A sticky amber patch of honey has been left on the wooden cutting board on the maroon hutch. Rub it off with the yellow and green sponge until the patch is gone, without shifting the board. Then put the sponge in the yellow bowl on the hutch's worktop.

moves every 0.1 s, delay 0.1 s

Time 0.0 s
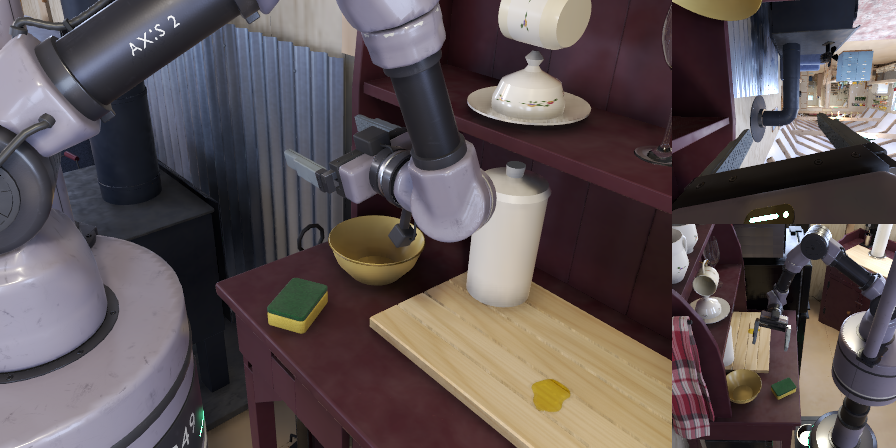C530 R495581454447507584418522447110e496505386

hold
R494502501498497496500
R485505503496492489500
R478512504493487482500
R473518503490484476500
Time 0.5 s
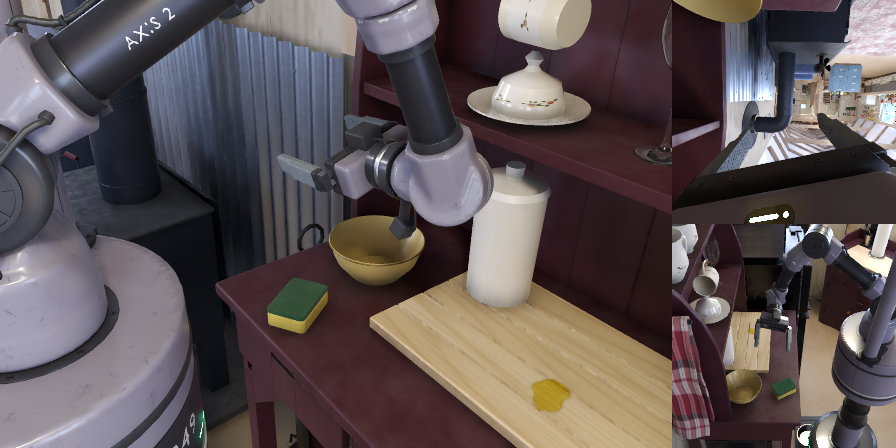C530 R489584456440520577429530437110e492501389

R476524498489482472500
R482528493489481470500
R492530489488482469500
R500531485488483468500
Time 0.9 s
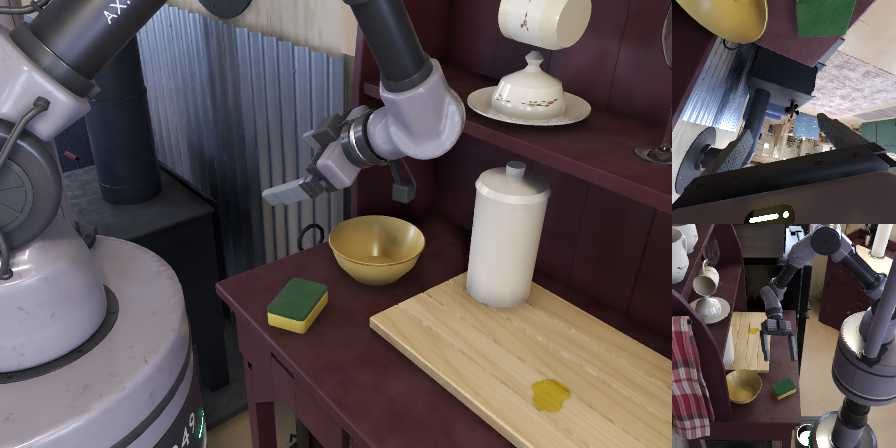C530 R481596453439559554465541416110e481491394

R508531482489484468500
R516531480490485468500
R523530479491485468500
R527527480491484469500
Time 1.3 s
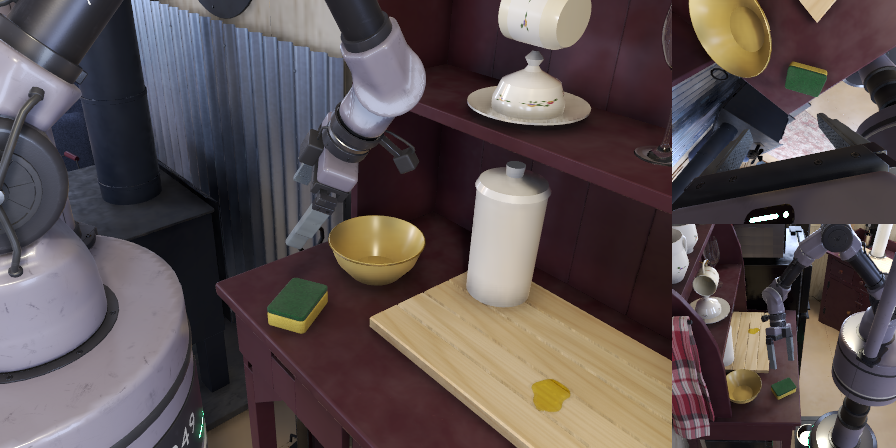C530 R487609445464588531505535406110e473485396

R529524481492484470500
R531521483494485471500
R529518485496485473500
R526517488497483474500
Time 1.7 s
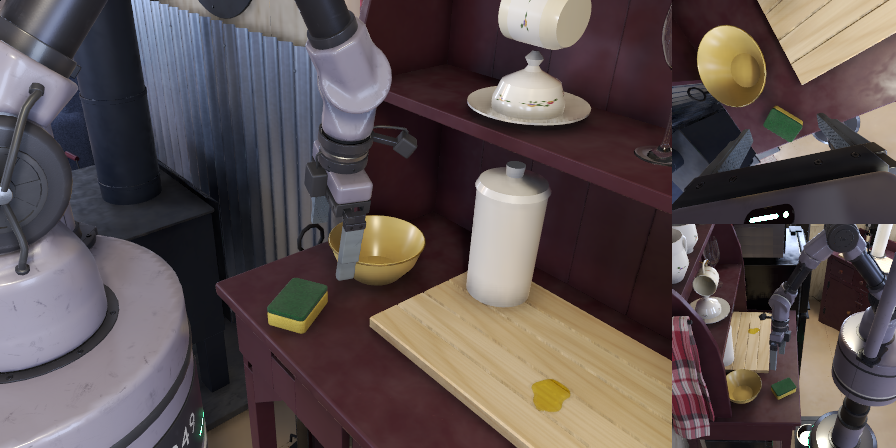C530 R500619437498598518539518409110e469484398

R521516491498482476500
R516515494500482479500
R508515496502482482500
R500516497504481485500
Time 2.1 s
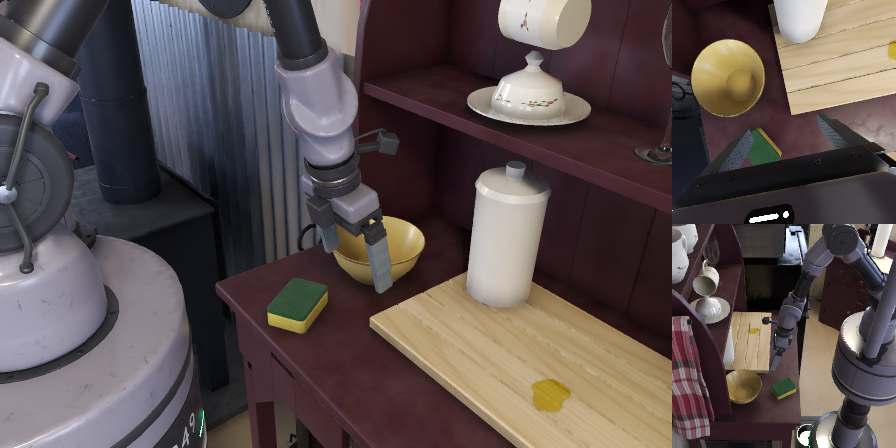C530 R507625436523595521565500424110e469486402

R489516500506480488500
R480515503507480491500
R472514503507481495500
R468512502508483498500
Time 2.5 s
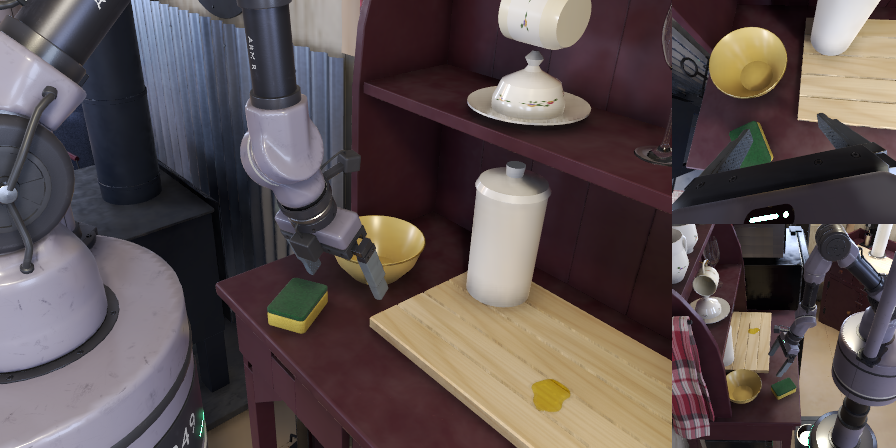C530 R499631437528589537585496447110e473491405

R472509501507488501500
R480505500504493502500
R489503499502496501500
R495502498
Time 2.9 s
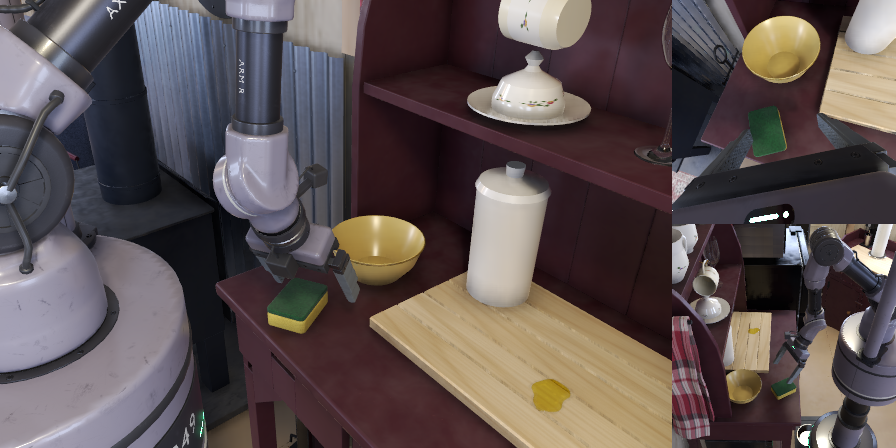C530 R491633438522586546591499458110e476495407

hold
hold
hold
hold
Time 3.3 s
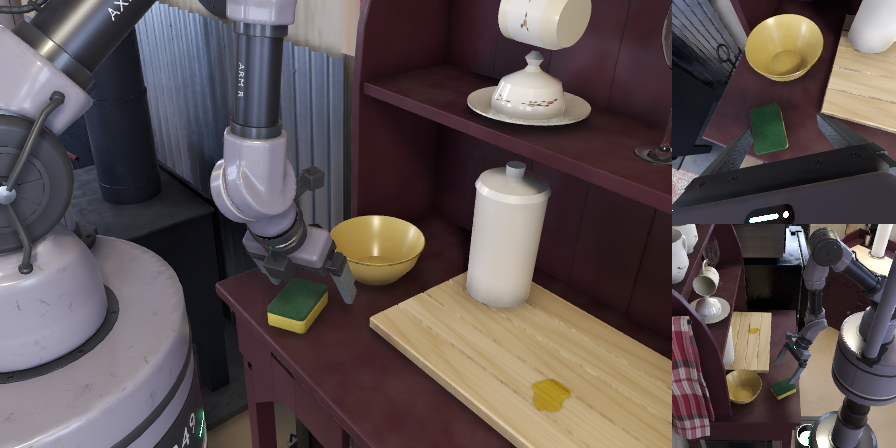C530 R490633438522586547591500459110e477495407

R494504505
R488509510500499500484
R484515514
R485520515500499500500
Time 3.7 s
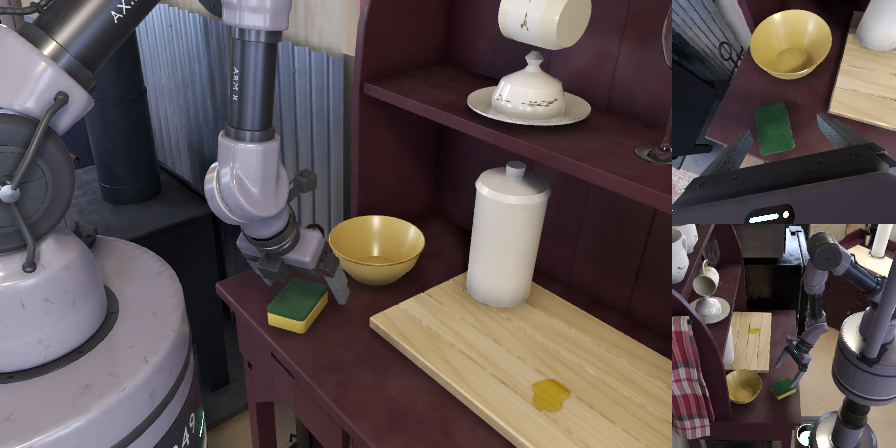C530 R486637442521586547591500459110e475499413

R491521513
R498520509
R500515503
R500508501501500500460
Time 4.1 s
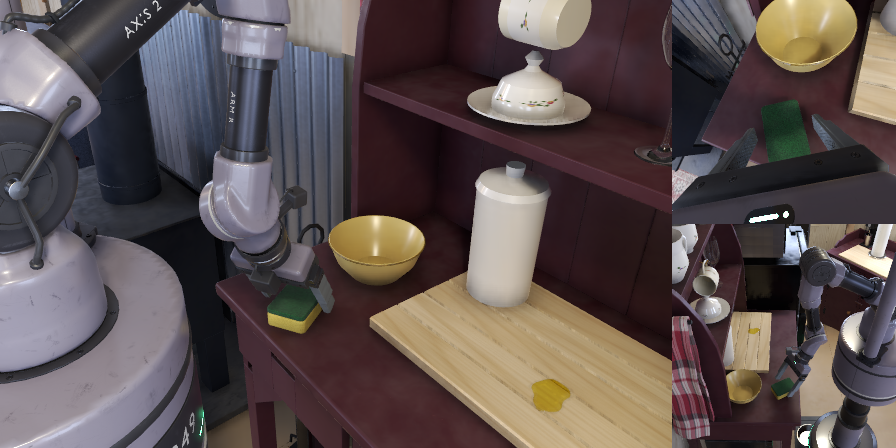C530 R484646446521586547592500460094e475508420

R500504500500500500460
R500503500500500500465
hold
hold
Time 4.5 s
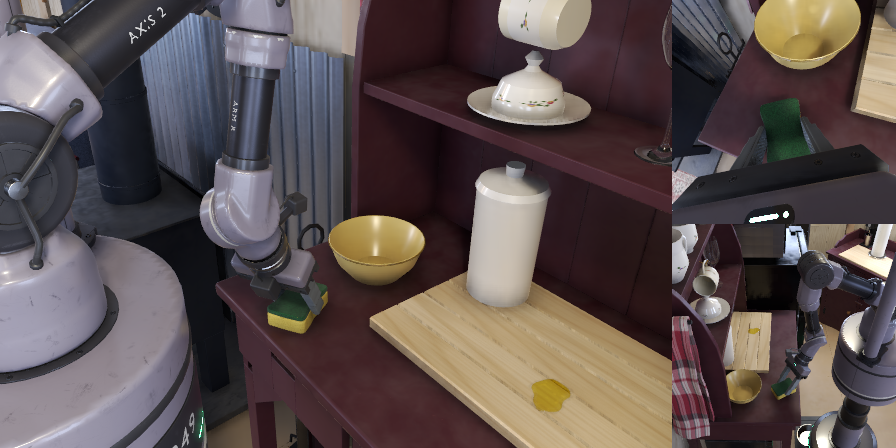C530 R484647446521586547592500460055e476509421

hold
hold
hold
hold
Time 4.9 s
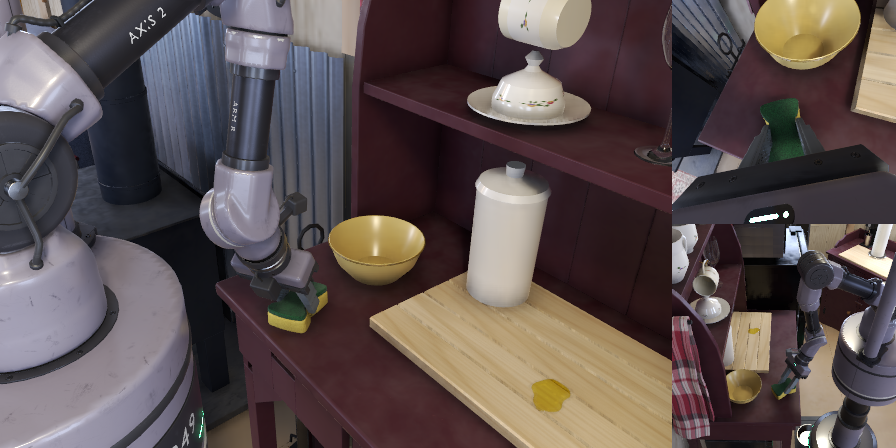C530 R484647446521585547592500460041e476509421

R500488500500500501496
R502474499
R509463494500503500500
R519459489500507499500
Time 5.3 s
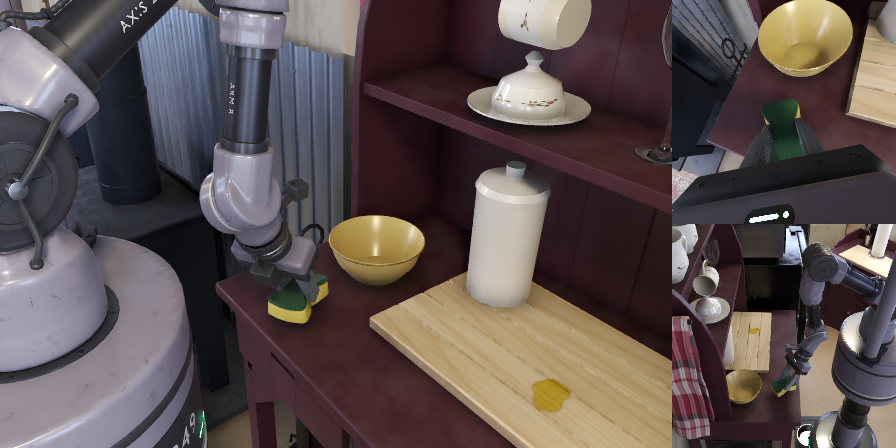C530 R485637445522585547591500458039e473499415

R533471482500512499500
R544487475500516500500
R550496472501518500500
R551500471501519499500
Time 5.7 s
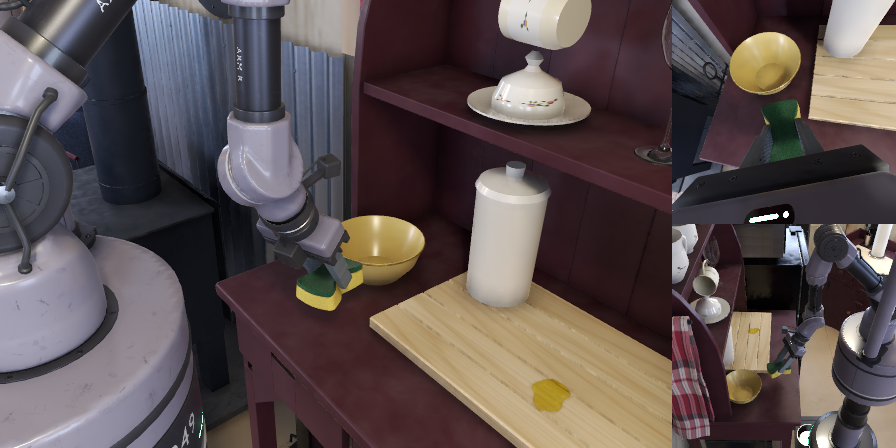C530 R502629435531585543580501440039e476491402

R551501470500519498500
R550501470500519498500
R551501470500519498500
R551501470500519498500
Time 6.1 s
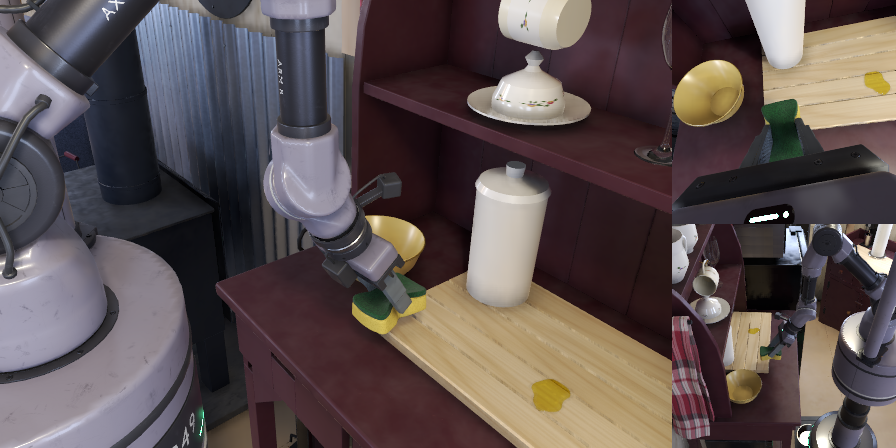C530 R524629421543584533561500421039e484493393

R550501470500520499500
R547500471500519499500
R538500476500515498500
R528500482500511498500
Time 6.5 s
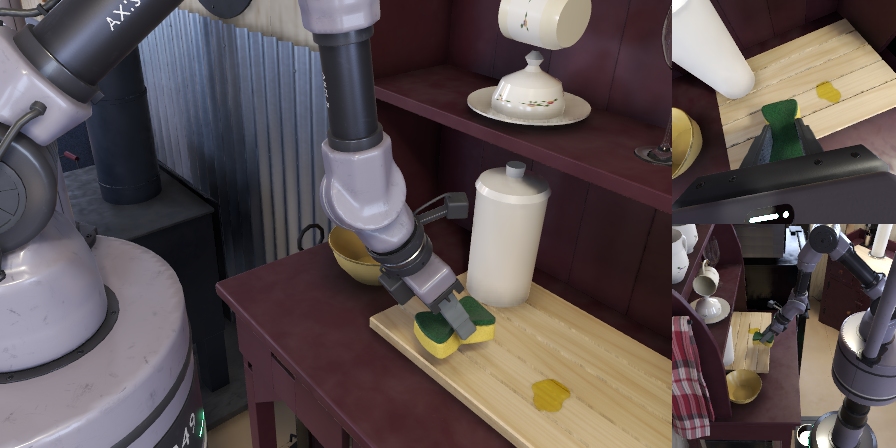C530 R543629409551583522539501408039e489496387

R515500490499506499500
hold
R501500500
hold
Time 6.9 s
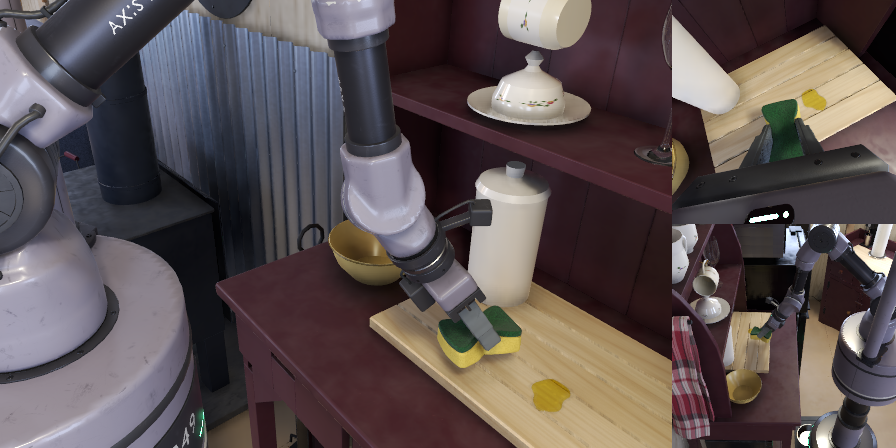C530 R547629407552583519534500406039e490496386

R502500499500501500500
R511502496500502500500
R522505492500503500500
R534508488500505500500
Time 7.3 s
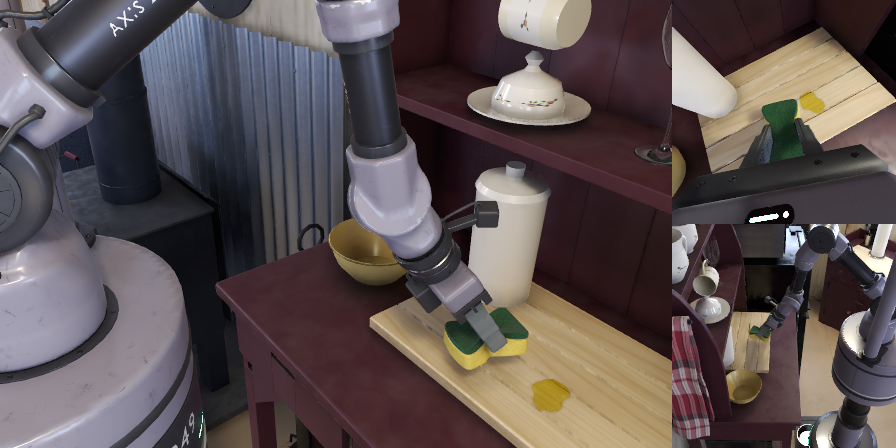C530 R551630405553583518532500405039e492498385

R540510486500506500500
R535515487500505500500
R526520490500503499500
R514523495
